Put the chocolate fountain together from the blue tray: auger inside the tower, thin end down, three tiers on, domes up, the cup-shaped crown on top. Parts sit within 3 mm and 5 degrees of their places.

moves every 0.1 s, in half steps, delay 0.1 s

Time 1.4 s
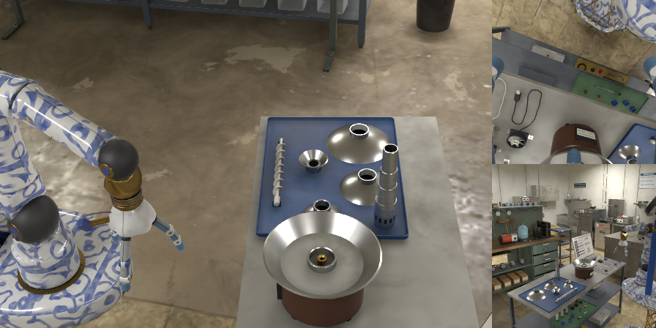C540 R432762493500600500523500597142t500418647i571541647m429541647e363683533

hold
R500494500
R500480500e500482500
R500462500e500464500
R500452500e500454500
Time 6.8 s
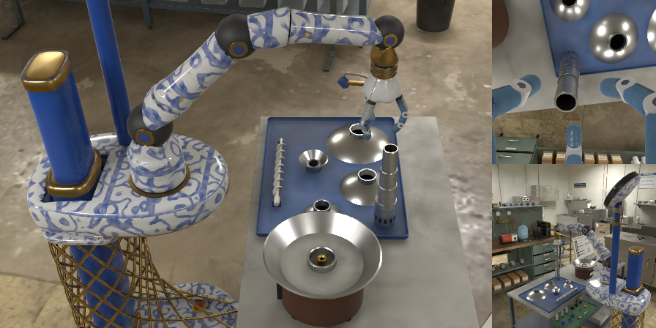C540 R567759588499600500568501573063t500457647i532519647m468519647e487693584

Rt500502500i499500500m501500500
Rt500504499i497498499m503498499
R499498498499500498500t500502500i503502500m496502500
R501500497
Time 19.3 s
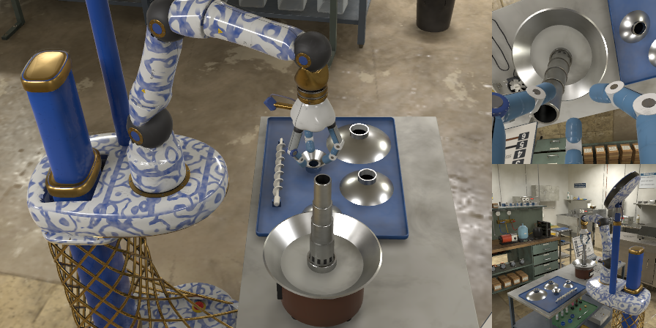C540 R523737537502600500577499564035t500472645i521512645m478512645e452674575

R479578575500476500500
R479580570500476500500
R479580570500476500500
R479582570501476502500
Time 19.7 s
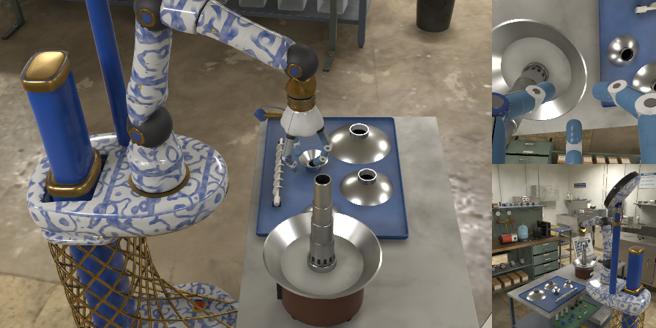C540 R517756554501600500562500578044t500470647i526515647m474515646e444671583

R479580570500478500500
R481580570500478500500
R479582570502476499500
R479582570502476499500
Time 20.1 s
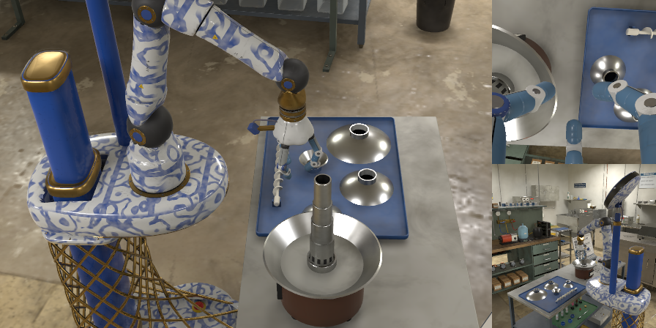C540 R514771567500600500550500587044t500470647i526515647m474515646e443671585

R479578570500478500500
R479580570500478500500
R480582572500476500500
R479580570500478500500
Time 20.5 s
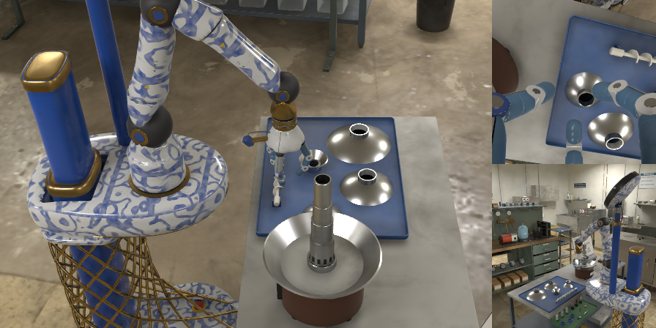C540 R509789582500600500535500594044t500470647i526515647m474515646e448671585

R480582572500476500500
R481580570502476499500
R481578565502478499500
R480572561502480499500
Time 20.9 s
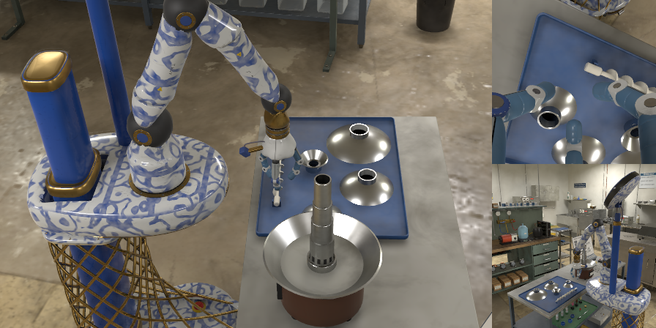C540 R505806597500600500518500598044t500470647i526515647m474515646e459675586

R485558544500486500500
R493542524500492500500
R496524509
hold
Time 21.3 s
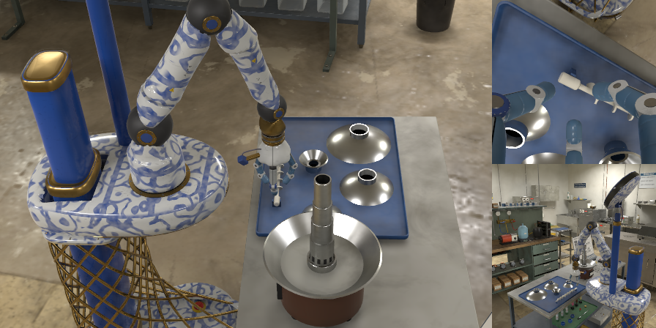C540 R502818605500600499509501600044t500470647i526515647m474515646e471681591

hold
hold
R504514495
R505530493500498500500
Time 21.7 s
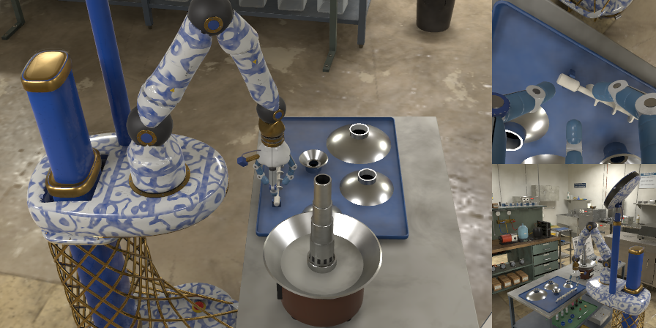C540 R502818605500600500509500600044t500470647i526515647m474515646e472681591

R505542493
R504542495
R503538496
R500532500
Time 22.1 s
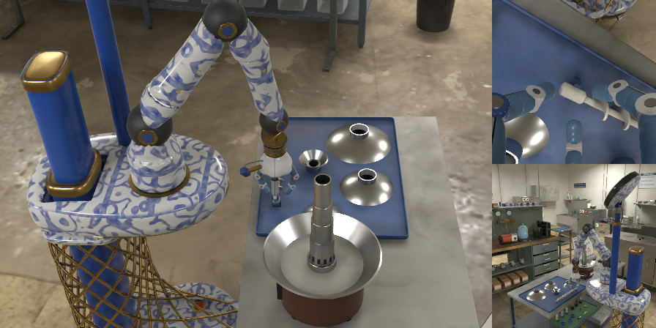C540 R503827604500600500508500600044t500470647i526515647m474515646e479686593

R500518500
hold
hold
Rt500503500i498499500m502499500
Rt500506500i496498500m504498500
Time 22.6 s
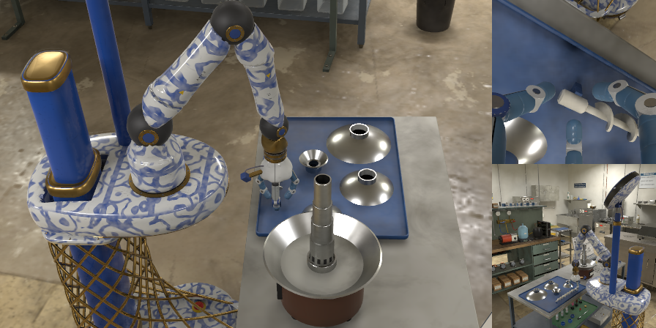C540 R503830604500600500508500600044t500470647i526515647m474515646e483689595

Ri496497500
Rt500506500i496497500m504498500
Rt500506500i496497500m504498500
Rt500506500i496498500m504498500
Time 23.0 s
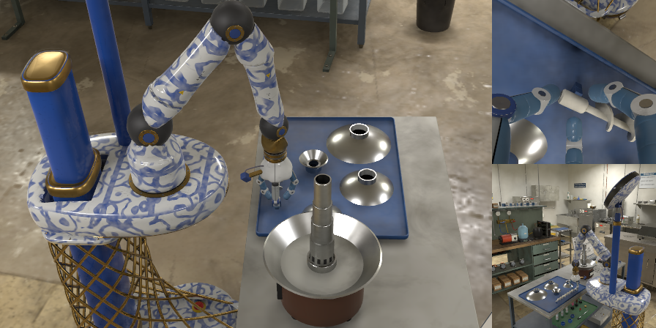C540 R503830604500600500508500600034t500476647i522512647m478513646e483689595

Rt500506500i495498500m504497500
Rt500506500i495498500m504497500
Rt500506500i496497500m504497500
Rt500502500i495497500m504498500
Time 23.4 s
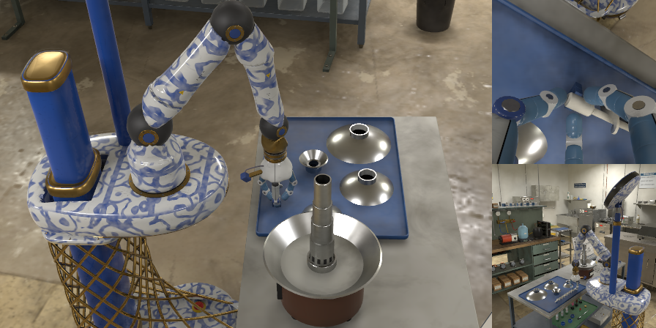C540 R503830604500600500508500600020t500484647i516510647m483510646e483689595

Rt500500499i500500499m504498500
R500500500i500500499m504498500
Rm504497500
Rt500504498i495497498m502499498
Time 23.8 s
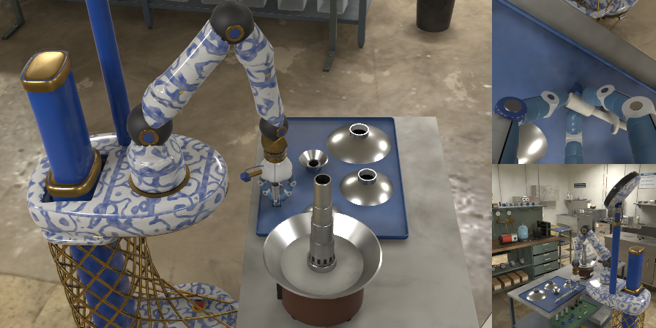C540 R503830604500600500508500600018t500484647i516509647m486508647e483689595

Rt500508497i491495496m506497496
Ri490495496m507496496
hold
hold
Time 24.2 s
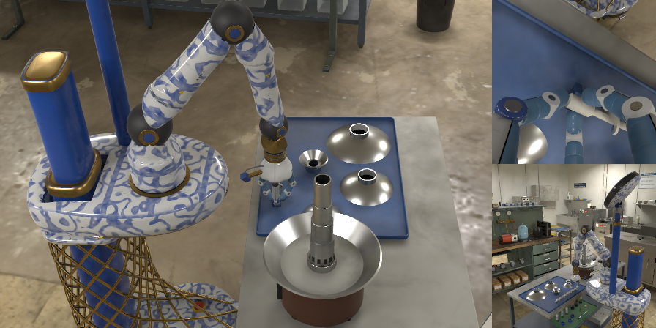C540 R503830604500600500508500600015t500486647i515509646m487508646e483689595

R501486502496498500500t500511495i486491493m513492493
R500472504489498501500t500517491i479487487m520488487
R499454507480500502500t500518490i477486485m521487485
R499442512474500503500t500520488i475486483m524487483
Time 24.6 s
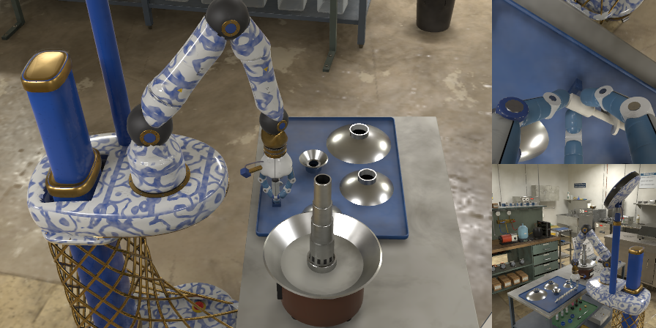C540 R503826604500600495507505600013t500486646i514508646m488506646e480687597

R502428517468500504500t500522487i473484480m526486481
R503420523463500504500
R503418530462500505500
R504420537459500504500i473484480
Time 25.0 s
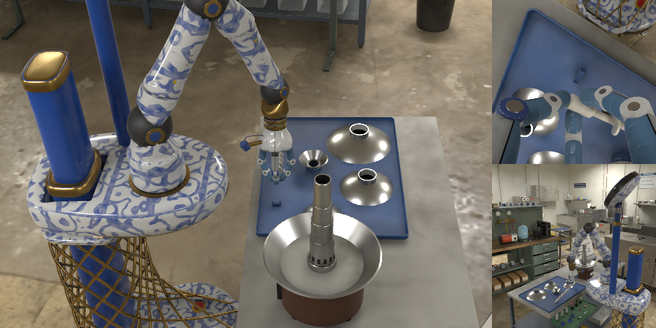C540 R503811607498596472507528596011t500488646i514508646m488506645e469681607

R504424541459500504500
R504422546459500504500
R503420548462500505500
R505416543465500503500
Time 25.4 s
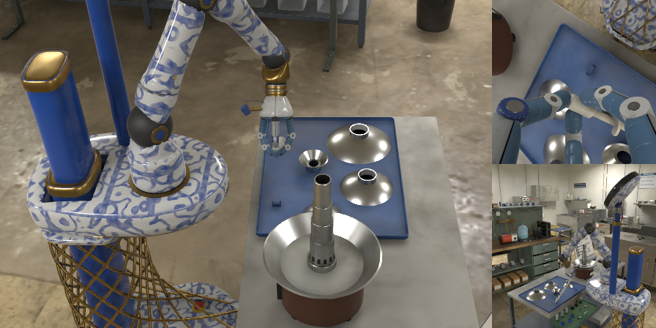C540 R504794615496585447506553584011t500488646i514507646m488506645e463680615

R504408516474500503500
R504402482483500502500
R506404451485498501500
R507408437482498501500t500515490i473490482m526489481
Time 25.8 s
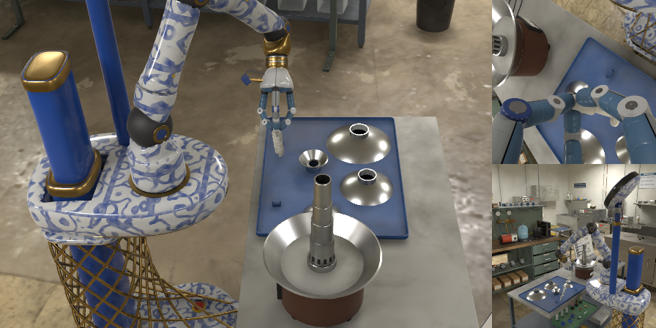C540 R505775615495575434505566575006t500492644i513504645m489504645e459679616

R509410432480498502500t500515491
R508410430480500502500i472491482
R509410429480500502500
R509412432480498502500
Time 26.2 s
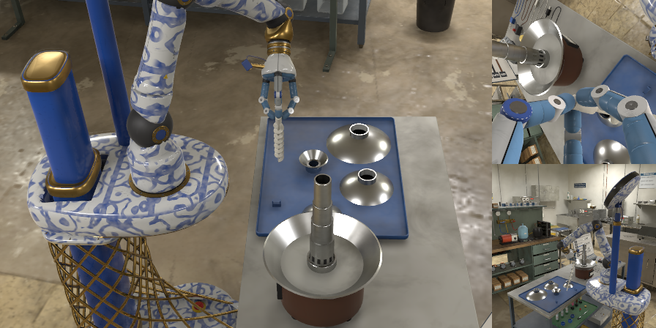C540 R507756601496567426504574567006t500492644i513504645m489505645e452674608

R509412429480498502500t500514491i472492481m527489480
R508412427479498500500
R508412430478498501500
R508410430479498502500t500513492i471492481
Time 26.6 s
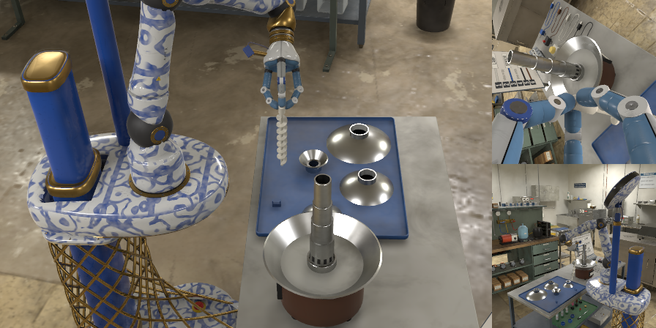C540 R509737586497557418503582557006t500492644i513504645m489505645e446672602

R508412430480498502500
R508412427480498502500
R508412427479498500500i470493480m528489479
R509412429479498500500
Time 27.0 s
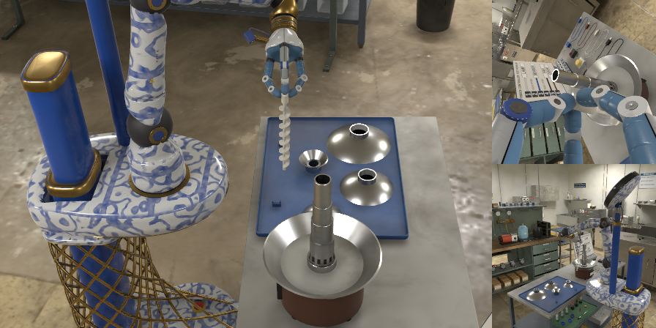C540 R510719571497546411501589546006t500492644i513504645m489505645e440670597

R508410430480498502500
R508410430480498502500
R509412429479498500500t500512493i470494480
R508412427479498500500
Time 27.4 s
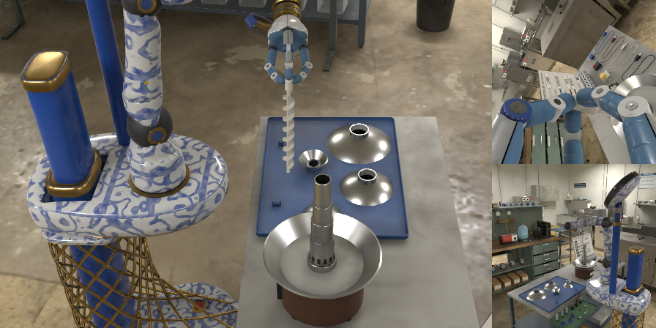C540 R512700557498534406501594534006t500492644i513504645m489505645e436669593

R508412430480496502500
R508412430480496502500
R508412430479498500500t500511493
R509412429479498500500i469494480m529489478
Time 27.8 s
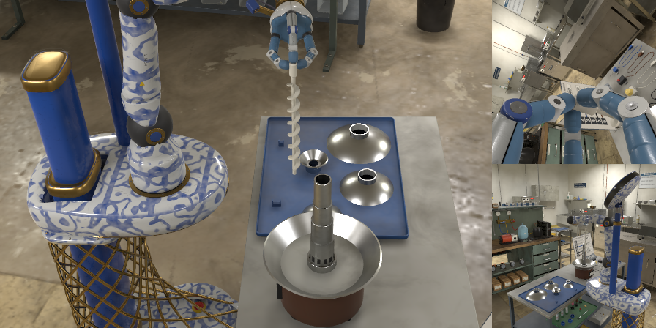C540 R514681542499522402500598522006t500492644i512505645m489505645e434669591

R509414432480498502500t500511494
R506420435482496501500i469495480
R505452450484496500500m529490479
R503484467488498499500t500510494
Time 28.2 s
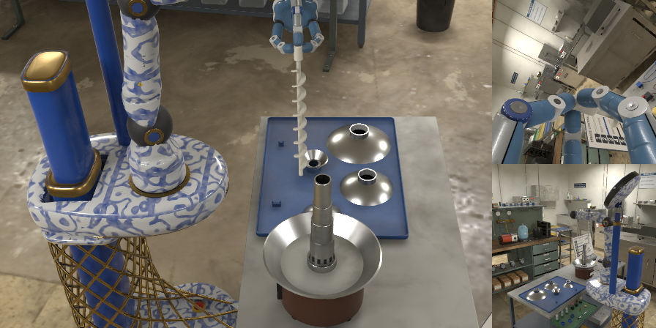C540 R516664528501511401500599511006t500492644i512505645m489505645e435669590

R503498485
R502500495m529490478
hold
hold
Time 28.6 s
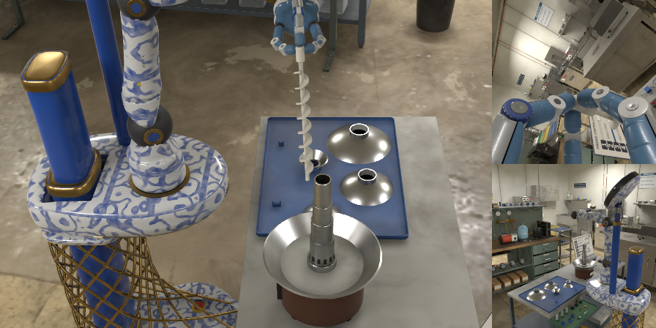C540 R516664525501507400500600507006t500492644i512506645m489505645e435669590

R520504496505500502500t500509495m530490478
R540510494514500504500
R555520493517500507500i469495480
R554526491517500507500
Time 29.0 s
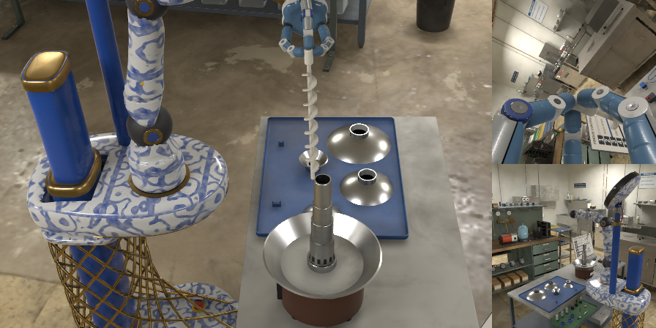C540 R523666524500515401497599515006t500492644i512506645m489505645e443670592

R536534494511498503500m530491478
R515542499505498502500t500508495
R500542500
R498544501
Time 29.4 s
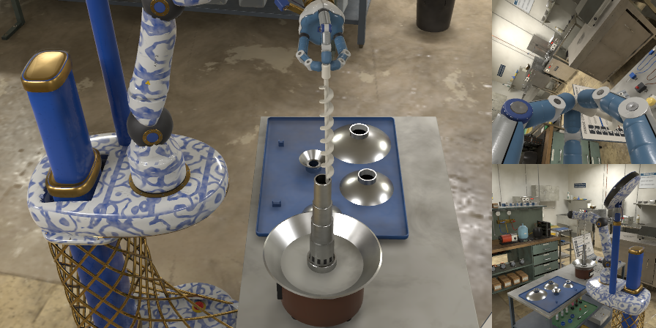C540 R528674523500520402495598520006t500492644i512506645m489505645e447671592

R500552500m530492478
R500568500i469496479m532493476
R507588496t500522487i476491483m525493483
R506580494t500520488i476488482m525491482
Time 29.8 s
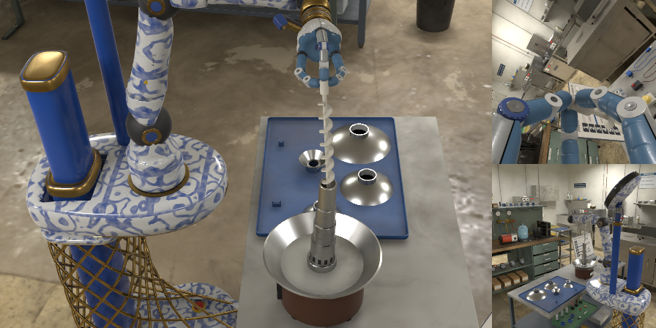C540 R528685524501519402495598519007t500490645i511505644m488502644e446671592

R496572502t500517490m526488481
R496572502t500516490i474487480
R500576500502500499500
R500576500i474488480m526488480
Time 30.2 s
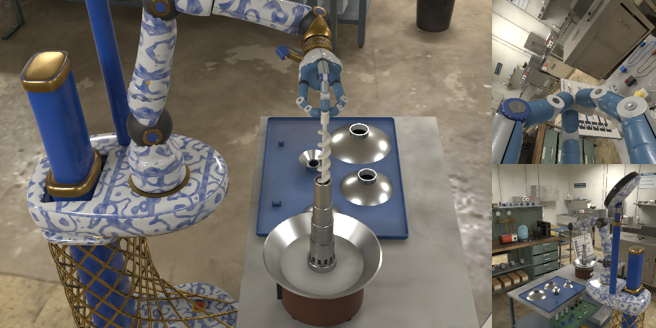C540 R528701523501519402495598519006t500491645i512504644m488502644e448671593

R500574500
R500574500
R500576500e530510513
R500572500
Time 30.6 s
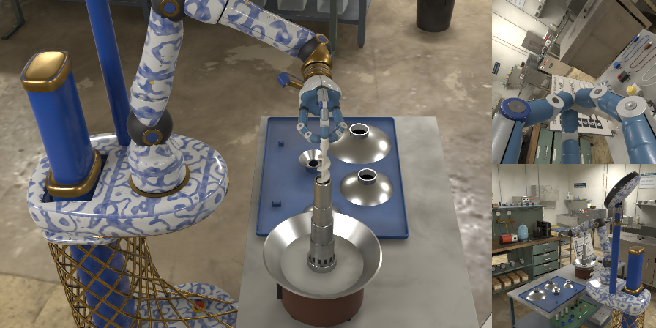C540 R528717523501519402495598519006t500490645i512503644m488501644e452673593

R500560500i473489480
R499548498
R499528498
hold
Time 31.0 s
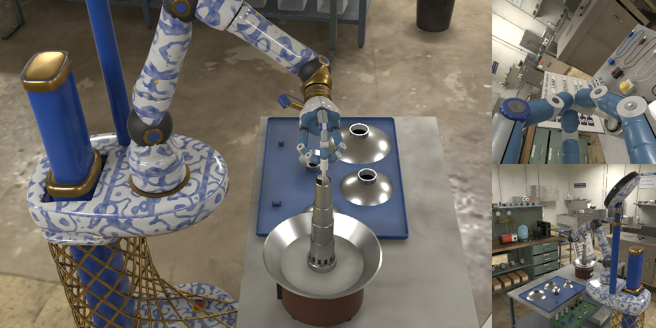C540 R528729523501520402495598520006t500490645i511503644m488501644e458675596

R500500500
R500498500502500499500i473490480
hold
R500500500
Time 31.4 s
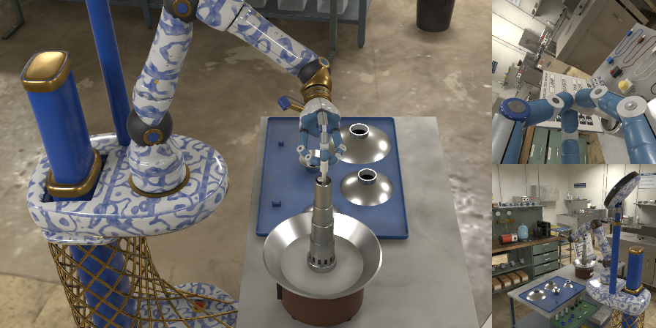C540 R528729523501520402495598520006t500490645i511503644m488501644e459675596

R500504500t500515491i472490480m527489480
R500508500
R500510500
R500510500
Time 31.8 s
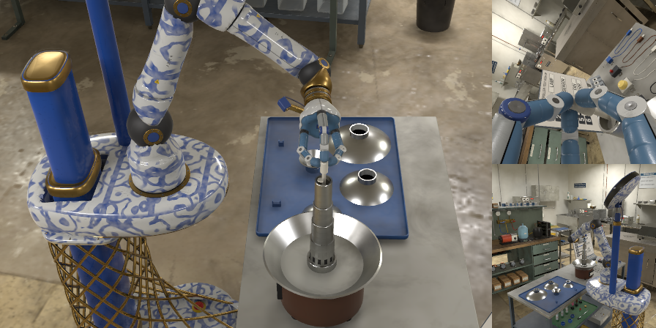C540 R528731523501520402495598520006t500490645i511503644m488501644e459675596

R500510500
R499510498i471491480
R499510498
R498510501
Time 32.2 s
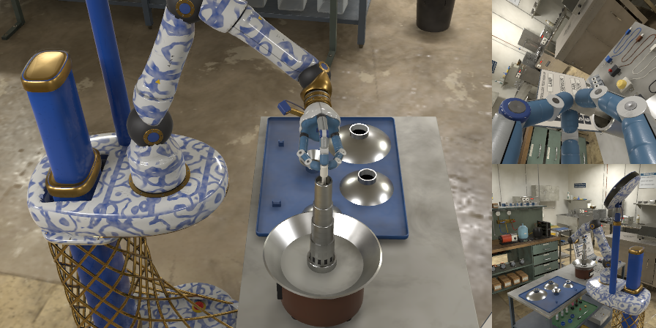C540 R528733523501520402495598520006t500490645i511504644m488501644e460675596

R500508500
R500508500
R500506500502500499500
R500502500t500515492i471492479m527489479
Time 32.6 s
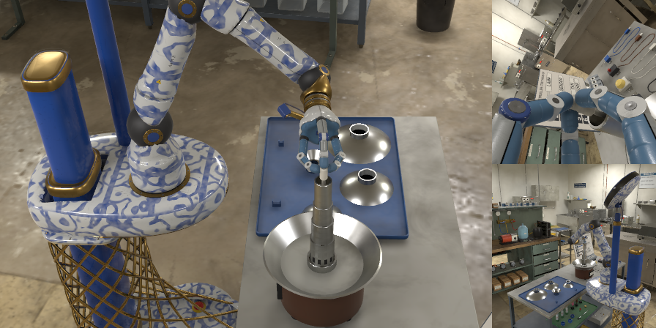C540 R528735523501520402495598520006t500490645i511503644m488501644e461676596

R500500500500500500500
hold
hold
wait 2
Rt500514492i471493480
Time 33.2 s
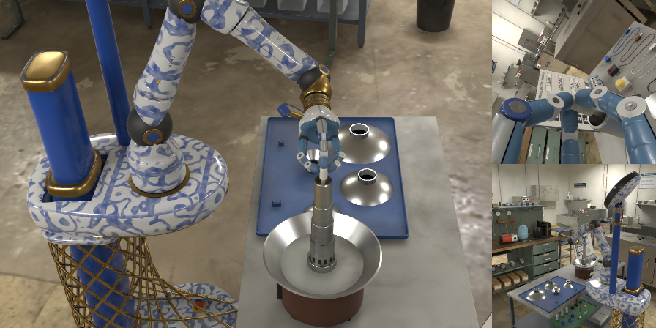C540 R528735524501520402495598520007t500490645i512504644m488501644e461676596

Rt500510494i478494486m520492486
Rt500503499i493498497m506497497
Rt500499500i501500500m499500500
Rt500499500i501501500m499501500
Rt500499499i501501500m499501500
Rt500498500i502501500m498502500
Rt500492500i506504500m495505500
Rt500486501i512510501m489510501
Rt500488501m491509502
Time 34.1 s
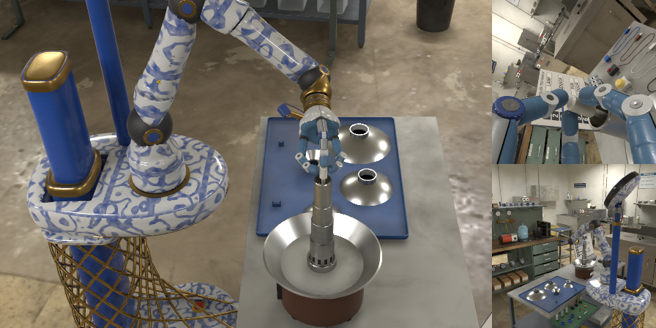C540 R528735524501520402495598520019t500482646i517507645m483505645e461676596

Ri505505502
Rt500497500m498503501
Rm499502500
hold
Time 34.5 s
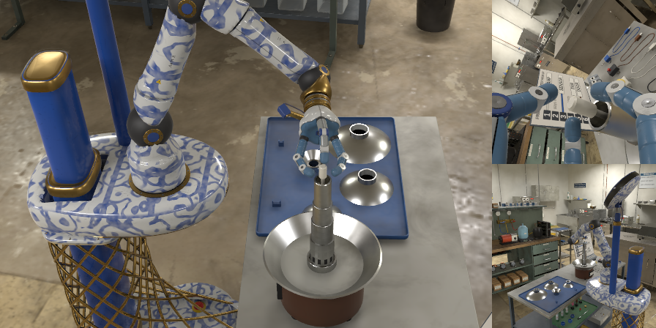C540 R528735524501520402495598520039t500473646i524513647m476513646e461676596

Rm500501500
hold
hold
R501494518
R500488541t500497500i503502499m497502500
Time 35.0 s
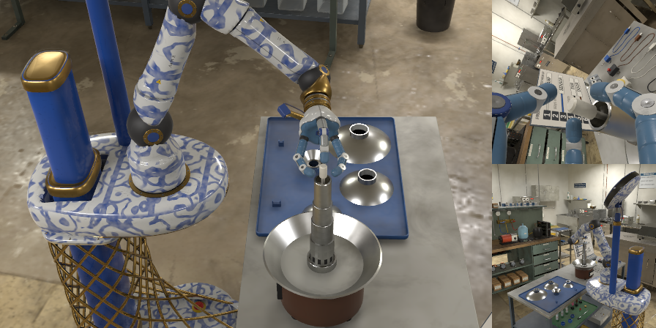C540 R528735524501520402495598520039t500472646i524513647m476514646e461676596

R504490571504498503500t500491500i508505499m493504500
R508498591509492504500t500486500i512507500m488507500
R514520597516486509500t500484500i515509500m486508500
R520542596521482514500t500483500i515509500m484509500
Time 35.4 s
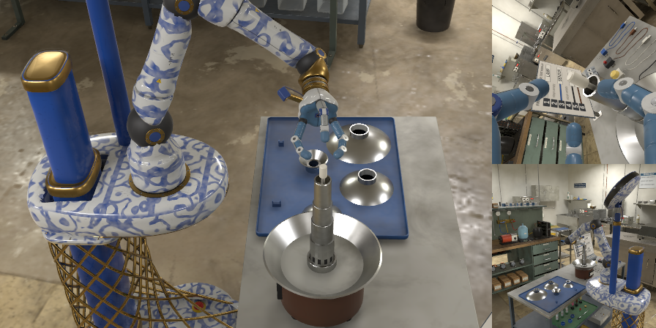C540 R529734539505525403493597524061t500461646i533519646m467519646e458675599

R525554596525478516500t500483500i516509500m484509500
R526554595526476515500t500483500i516509500m484509500
R523554592526476515500t500486500i514508500m487508500
R524554594527476517500t500491500
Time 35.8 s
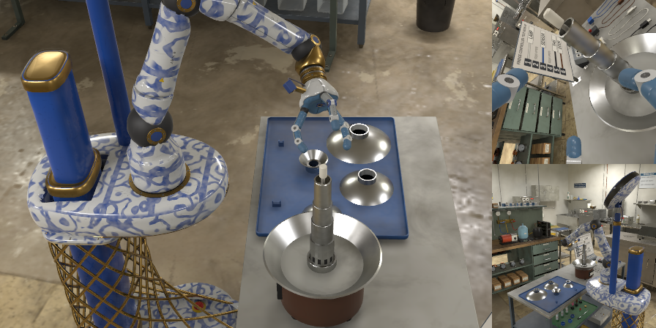C540 R534745559516542410477590538105t500439647i552530647m448530647e457675602

R524554594527478517500
R523554592528478514500i501501500m498501500
R524552591526476515500
R524554591526476515500
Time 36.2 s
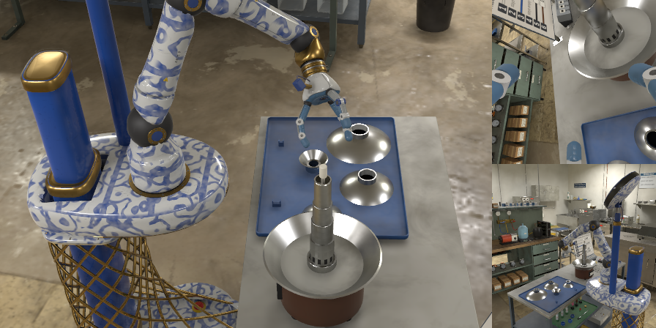C540 R539757580524559423460578548118t500433647i558534647m442534647e459676604

R524554591526476515500
R524554591528476514500
R527554592528476514500
R527554592528476514500
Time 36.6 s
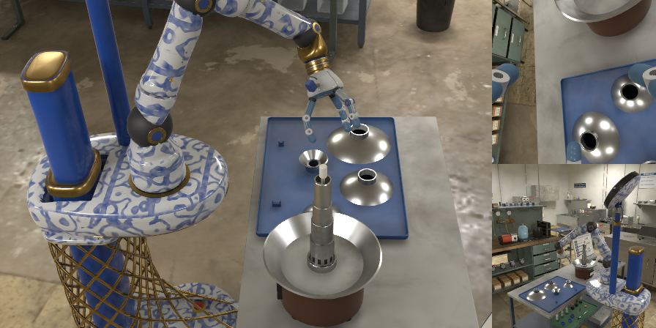C540 R544769600528575440443563552119t500432647i558534647m441534647e463678607

R527554592527476517500
R526554590527476517500
R525554589526476515500
R525554589527476513500
